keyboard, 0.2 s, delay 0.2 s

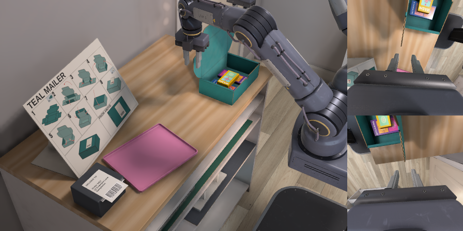R 274 851 1620, 1 100 -5, -80 3 60, 34. L 66 848 1289, 4 100 2, 88 -3 -48, 34. Base. Camera 1040, 0 65 76, 100 0 0

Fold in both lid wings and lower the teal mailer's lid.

R> d1 r1 s1 L> d1 r1
